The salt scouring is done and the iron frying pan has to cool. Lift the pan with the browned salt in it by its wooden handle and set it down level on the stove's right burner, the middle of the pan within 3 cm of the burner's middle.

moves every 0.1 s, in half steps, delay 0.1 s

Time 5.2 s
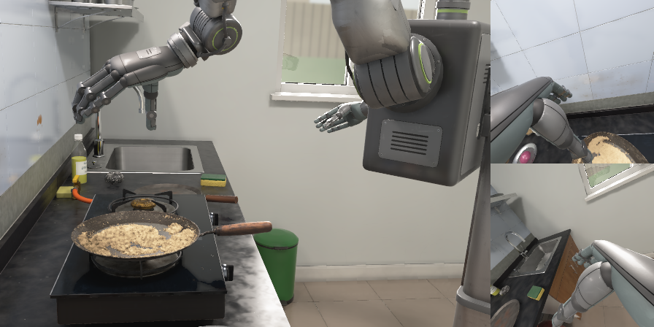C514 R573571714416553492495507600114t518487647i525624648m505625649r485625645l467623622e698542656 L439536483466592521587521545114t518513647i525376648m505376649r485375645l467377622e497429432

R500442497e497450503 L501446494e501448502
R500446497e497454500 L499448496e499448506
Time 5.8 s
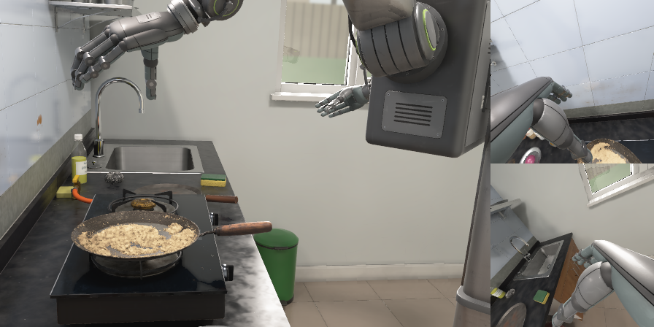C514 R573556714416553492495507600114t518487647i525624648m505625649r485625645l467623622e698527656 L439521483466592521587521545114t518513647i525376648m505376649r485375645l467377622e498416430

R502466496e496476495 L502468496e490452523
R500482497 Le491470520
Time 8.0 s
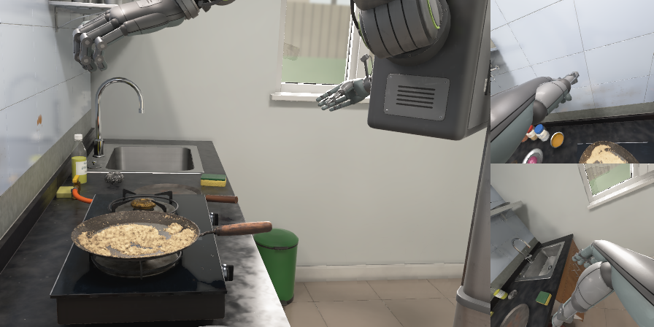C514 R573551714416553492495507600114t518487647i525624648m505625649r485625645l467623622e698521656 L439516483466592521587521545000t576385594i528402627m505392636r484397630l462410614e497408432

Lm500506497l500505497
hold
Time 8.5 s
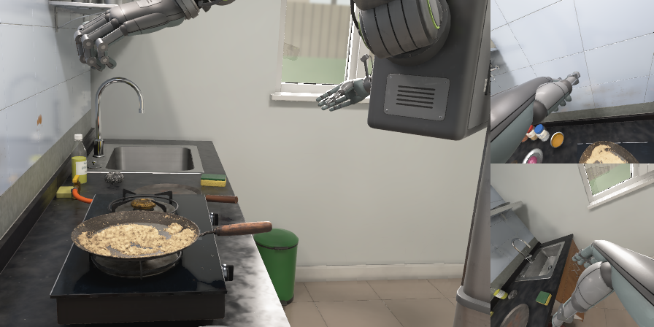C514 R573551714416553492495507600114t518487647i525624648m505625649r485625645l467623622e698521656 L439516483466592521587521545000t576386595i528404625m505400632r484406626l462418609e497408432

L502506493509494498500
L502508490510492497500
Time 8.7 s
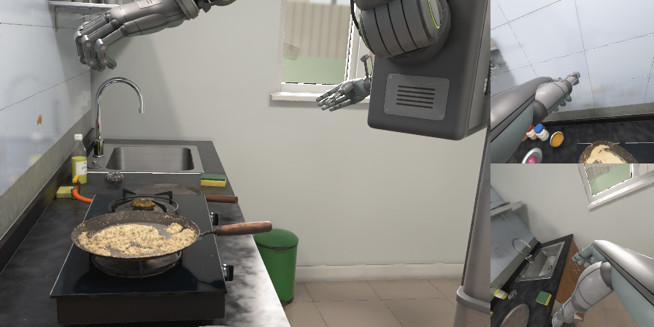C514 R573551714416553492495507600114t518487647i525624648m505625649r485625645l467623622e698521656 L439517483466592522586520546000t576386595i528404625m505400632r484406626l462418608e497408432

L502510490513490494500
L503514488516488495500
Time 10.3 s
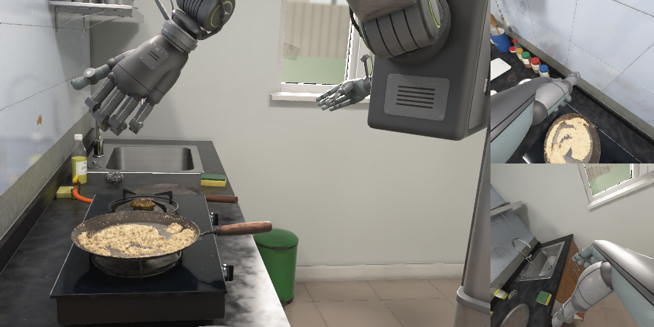C514 R573551714416553492495507600114t518487647i525624648m505625649r485625645l467623622e698521656 L443534477463573557546461580000t576386595i528404625m505400632r484406626l462418608e491433405

L519544482541456480500
L522548482539454479500e500566452
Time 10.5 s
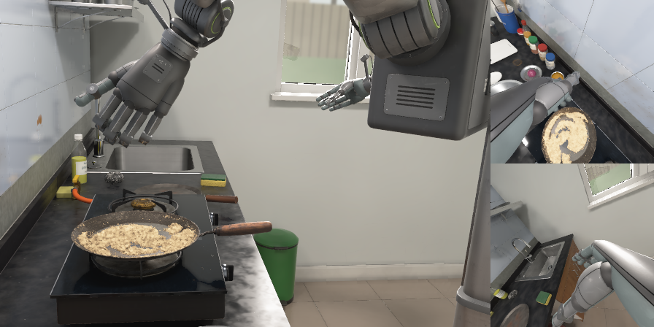C514 R573551714416553492495507600114t518487647i525624648m505625649r485625645l467623622e698521656 L444538476459568561533449579000t576386595i528404625m505400632r484406626l462418608e491440400

L524550486541454477500e505570455
L526550484540452476500e506566459
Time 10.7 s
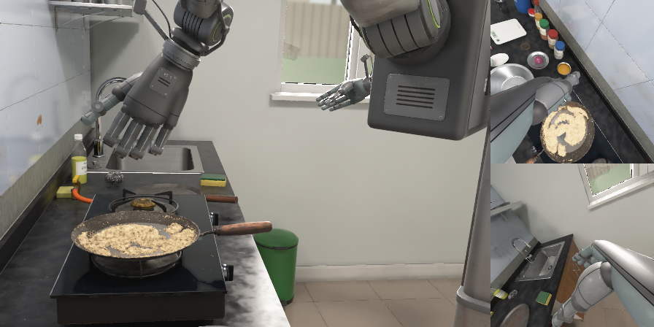C514 R573551714416553492495507600114t518487647i525624648m505625649r485625645l467623622e698521656 L445542475454562563519437575000t576386595i528404625m505400632r484406626l462418608e491447394

L528550487540450473500e511580453
L531552488540448473500e515584455
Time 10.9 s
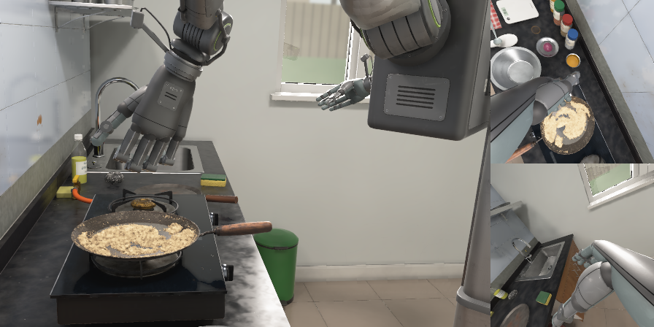C514 R573551714416553492495507600114t518487647i525624648m505625649r485625645l467623622e698521656 L447546474449558564503427568000t576386595i528404625m505400632r484406626l462418608e492453391

L534554491540448470500e518588455
L538554493539448469500
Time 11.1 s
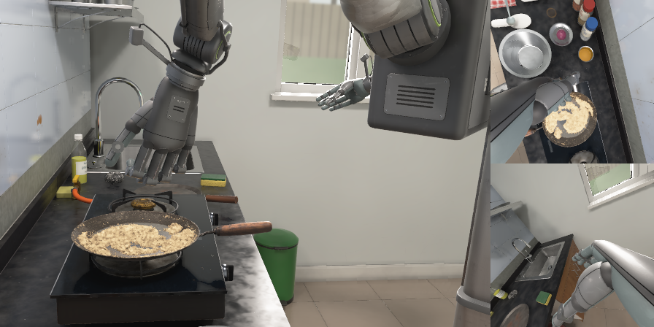C514 R573551714416553492495507600114t518487647i525624648m505625649r485625645l467623622e698522656 L449551473443554562486420558000t576386595i528404625m505400632r484406626l462418608e493461386

L540552496538448467500
L543552499538448467500
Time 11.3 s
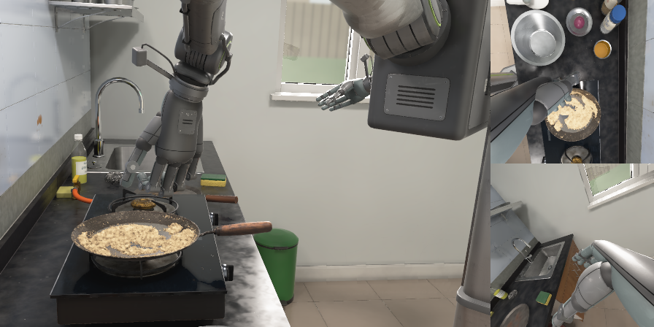C514 R573551714416553492495507600114t518487647i525624648m505625649r485625645l467623622e698521656 L452556472438552559470415544000t576386595i528404625m505400632r484406626l462418608e495469383

L544552503537446466500
L546552507537446463500
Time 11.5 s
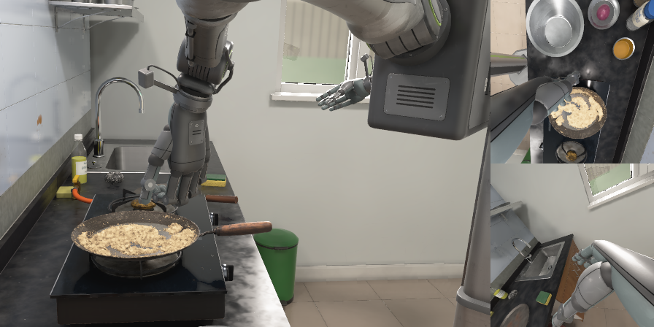C514 R573551714416553492495507600114t518487647i525624648m505625649r485625645l467623622e698522656 L455560472434552554456415528000t576386595i528404625m505400632r484406626l462418608e497477379

L549550510536448461500
L550548511534448460500
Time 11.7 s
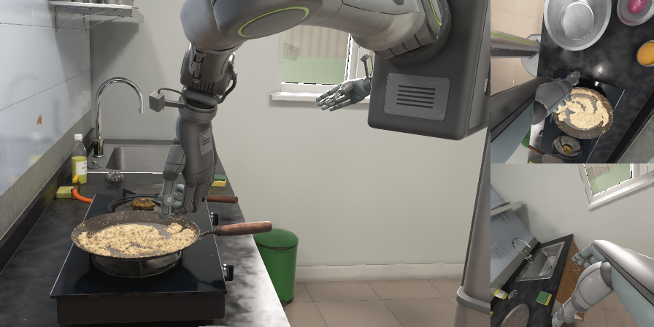C514 R573551714416553492495507600114t518487647i525624648m505625649r485625645l467623622e698522656 L459565473431553549443418509000t576386595i528404625m505400632r484406626l462418608e500486376

L552546514532448459500
L553544519532450459500
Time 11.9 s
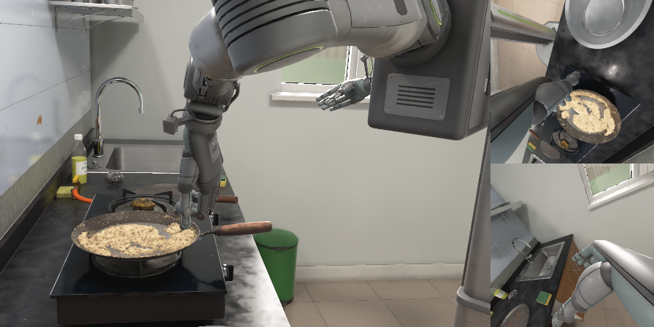C514 R573551714416553492495507600114t518487647i525624648m505625649r485625645l467623622e698522656 L463570473430557544434426491000t576386595i528404625m505400632r484406626l462418608e504494374

L554542523532452459500
L553538524530452458500
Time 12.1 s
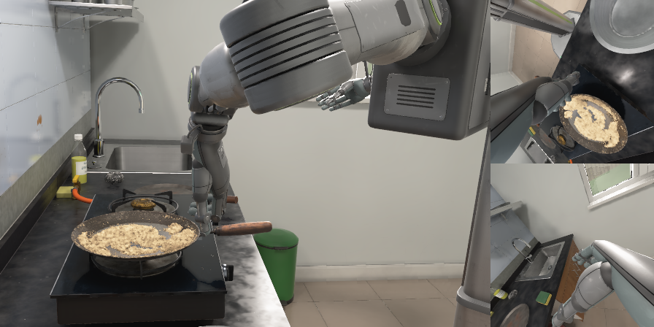C514 R573551714416553492495507600114t518487647i525624648m505625649r485625645l467623622e698522656 L467573474430560539429433477000t576386595i528404625m505400632r484406626l462418608e508504373

L554534526529454456500
L554530529528454455500
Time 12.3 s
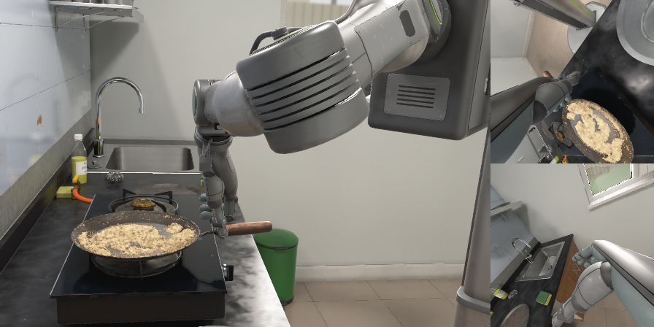C514 R573551714416553492495507600114t518487647i525624648m505625649r485625645l467623622e698522656 L473578477433566534426449456000t576386595i528404625m505400632r484406626l462418608e512512372

L553526532528456455500
L552524533528458455500
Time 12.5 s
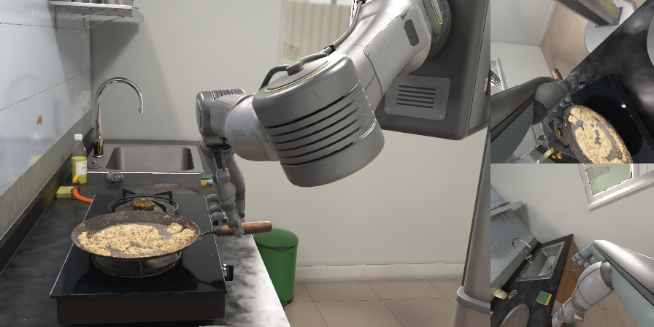C514 R573551714416553492495507600114t518487647i525624648m505625649r485625645l467623622e698522656 L478582480438573531428463441000t576386595i528404625m505400632r484406626l462418608e517520373

L550520534526462456500
L550516534525464457500
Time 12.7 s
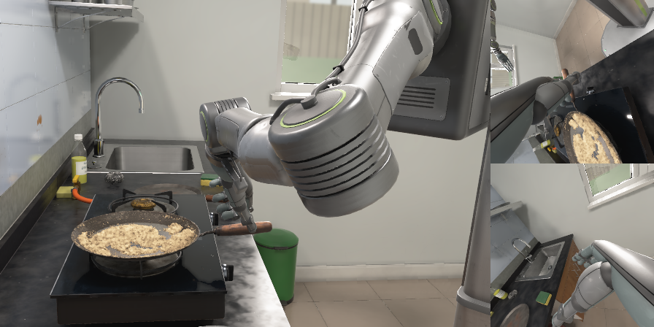C514 R573551714416553492495507600114t518487647i525624648m505625649r485625645l467623622e698522656 L483584483445578529433479429000t576386595i528404625m505400632r484406626l462418608e521527373

L549512535523466458500
L546508535523466458500
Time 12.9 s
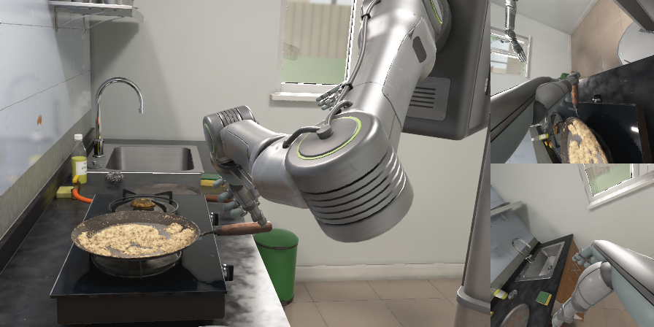C514 R573551714416553492495507600114t518487647i525624648m505625649r485625645l467623622e698522656 L487586486452583529439493421000t576386595i528404625m505400632r484406626l462418608e526533374

L542506536522468460500
L539502536522470460500
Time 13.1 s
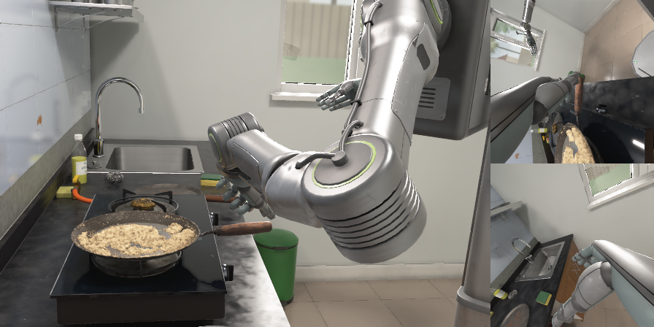C514 R573551714416553492495507600114t518487647i525624648m505625649r485625645l467623622e698522656 L492587489460586531448506415000t576386595i528404625m505400632r484406626l462418608e531540376

L536500535521474463500
L533498532520476464500
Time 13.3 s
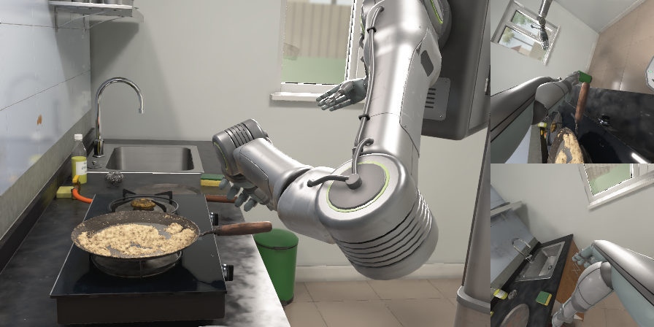C514 R573551714416553492495507600114t518487647i525624648m505625649r485625645l467623622e698522656 L495588492466588532456515412000t576386595i528404625m505400632r484406626l462418608e535545378

L531498529518478465500
L530496527518480468500
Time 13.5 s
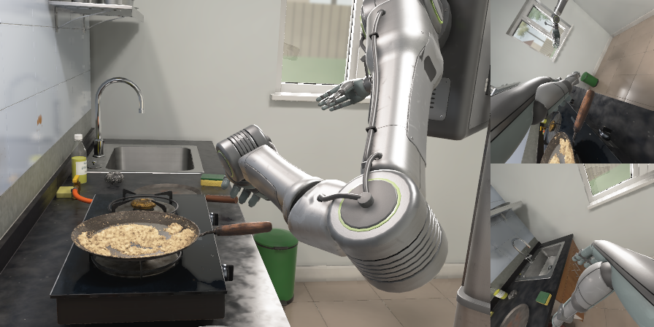C514 R573551714416553492495507600114t518487647i525624648m505625649r485625645l467623622e698522656 L499588496475590536468528409000t576386595i528404625m505400632r484406626l462418608e539549380

L526494526515482470500
L523492525514482473500
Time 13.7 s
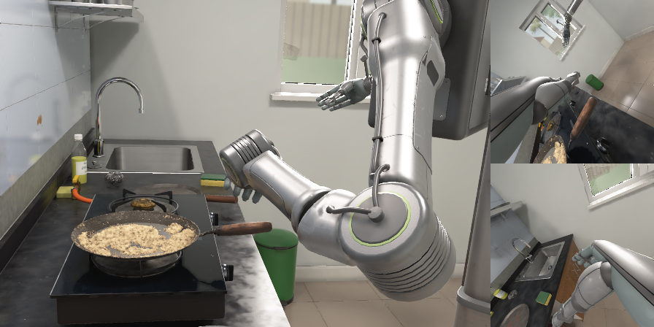C514 R573551714416553492495507600114t518487647i525624648m505625649r485625645l467623622e698522656 L502588499482590539477535409000t576386595i528404625m505400632r484406626l462418608e543553382

L520492522513484474500
L518494519512486477500
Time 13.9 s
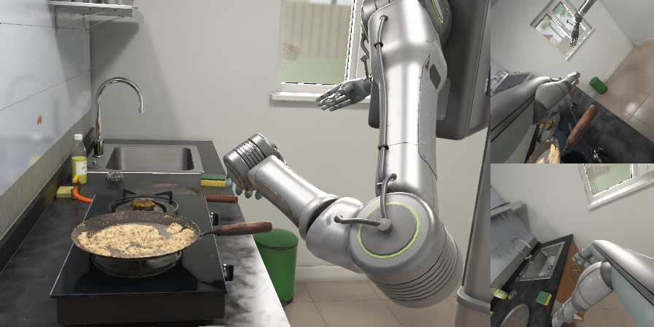C514 R573551714416553492495507600114t518487647i525624648m505625649r485625645l467623622e698522656 L504587502488590542486541410000t576386595i528404625m505400632r484406626l462418608e546556384

L515494516511488478500
L514494514511490481500
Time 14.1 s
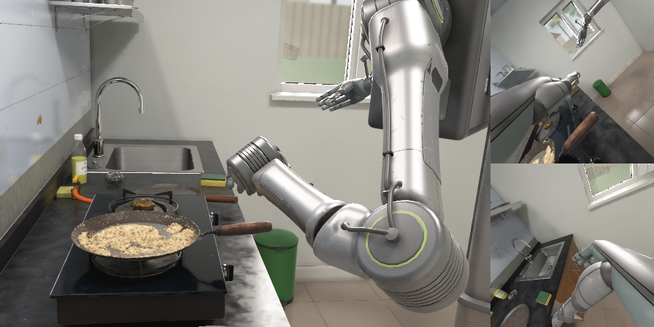C514 R573551714416553492495507600114t518487647i525624648m505625649r485625645l467623622e698522656 L506586504492589545493545411000t576386595i528404625m505400632r484406626l462418608e549559386

L512494511507492484500
L509494508507494487500
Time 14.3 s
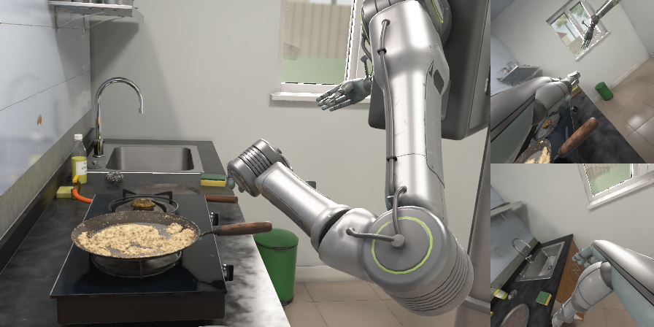C514 R573551714416553492495507600114t518487647i525624648m505625649r485625645l467623622e698522656 L507586506496588548499548412000t576386595i528404625m505400632r484406626l462418608e551561387

L507496505505496491500
L504496505505496493500
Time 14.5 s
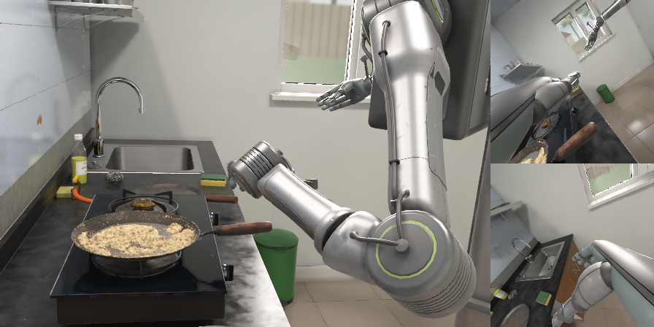C514 R573551714416553492495507600114t518487647i525624648m505625649r485625645l467623622e698522656 L508585507499587550503550413000t576386595i528404625m505400632r484406626l462418608e552562388

hold
hold
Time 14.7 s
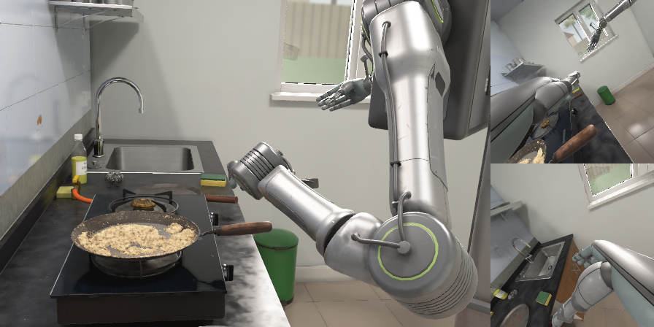C514 R573551714416553492495507600114t518487647i525624648m505625649r485625645l467623622e698522656 L509585508500586551505551414000t576386595i528404625m505400632r484406626l462418608e553563389

hold
hold
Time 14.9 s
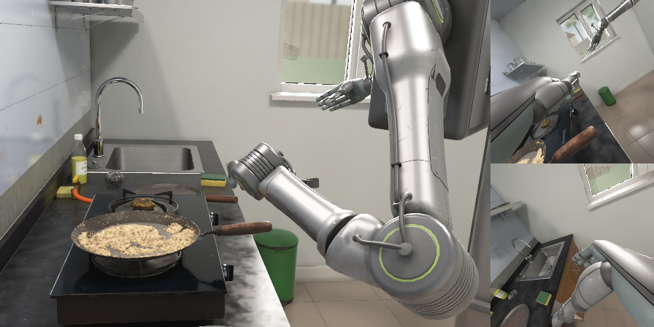C514 R573551714416553492495507600114t518487647i525624648m505625649r485625645l467623622e698522656 L509585508501586552506552415000t576386595i528404625m505400632r484406626l462418608e553563389

hold
L502500496
L502500493
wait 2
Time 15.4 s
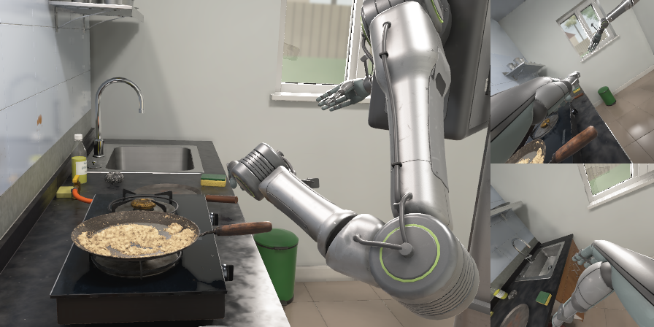C514 R573551714416553492495507600114t518487647i525624648m505625649r485625645l467623622e698522656 L509585508501586552506552415000t576386595i528404625m505400632r484406626l462418608e553563389

hold
L500504500499500498500
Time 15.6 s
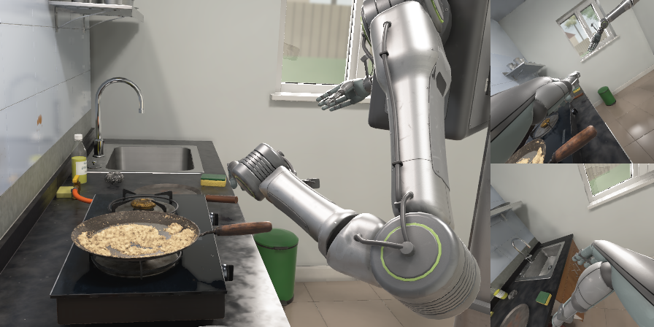C514 R573551714416553492495507600114t518487647i525624648m505625649r485625645l467623622e698522656 L509585508501586552506551414000t576386595i528404625m505400632r484406626l462418608e553562388

L502528506492500499500
L503558513483502498500
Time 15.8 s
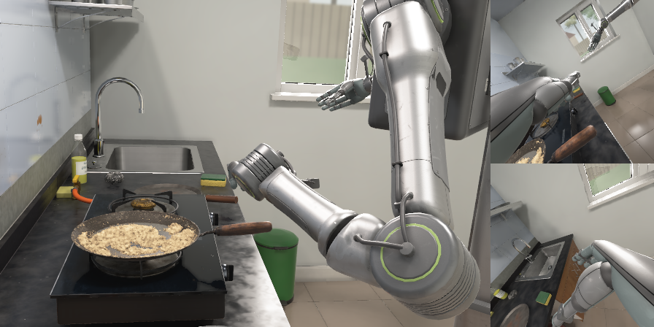C514 R573551714416553492495507600114t518487647i525624648m505625649r485625645l467623622e698522656 L509585508501586551506551414000t576386595i528404625m505400632r484406626l462418608e553563389

L502582519472502500500
L502590519463502499500
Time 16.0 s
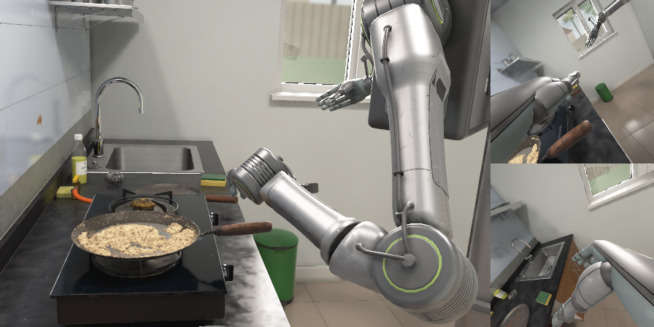C514 R573551714416553492495507600114t518487647i525624648m505625649r485625645l467623622e698522656 L509592509502589546506546411000t577386595i528404625m505400632r484406626l462418608e556567393

L504592499455502498500
L506588475455502498500
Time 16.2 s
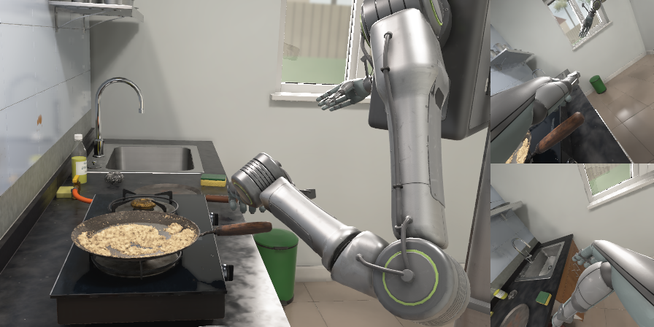C514 R573551714416553492495507600114t518487647i525624648m505625649r485625645l467623622e698522656 L510600510502594535505535406000t577386595i528404625m505400632r484406626l462418608e559575402

L505572455458502498500
L504552448465500498500
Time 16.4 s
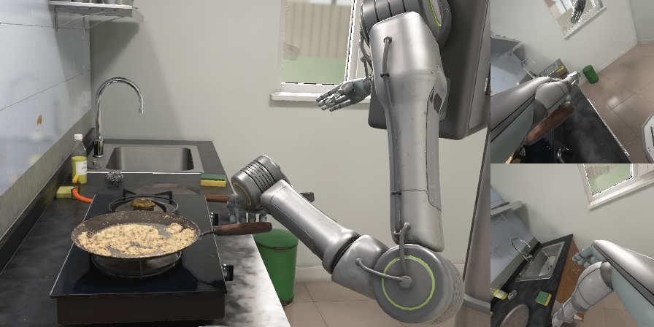C514 R573551714416553492495508600114t518487647i525624648m505625649r485625645l467623622e698522656 L510608508503598521505521402000t577386595i528404625m505400632r484406626l462418608e561579409

L504532453474500500500
L502518465483500498500
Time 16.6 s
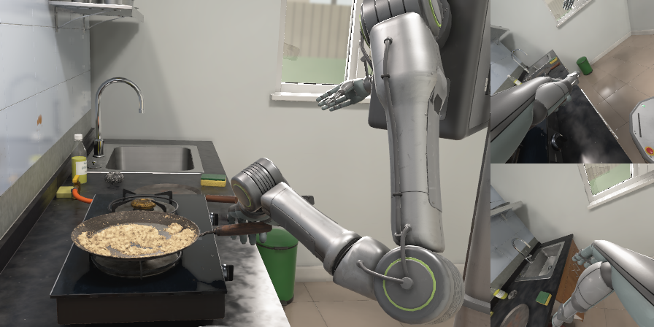C514 R573551714416553492495507600114t518487647i525624648m505625649r485625645l467623622e698522656 L511613503504599511505511401000t576386595i528404625m505400632r484406626l462418608e562580411

L501508479490502500500
hold
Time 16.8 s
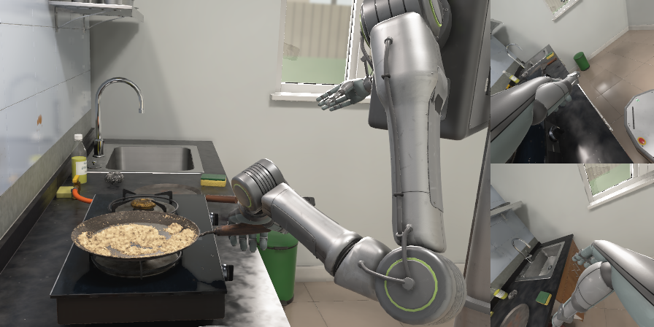C514 R573551714416553492495507600114t518487647i525624648m505625649r485625645l467623622e698522656 L511614500504600506505506400000t577386595i528404625m505400632r484406626l462418608e562580410

hold
Lm500506497r500506497l501505498
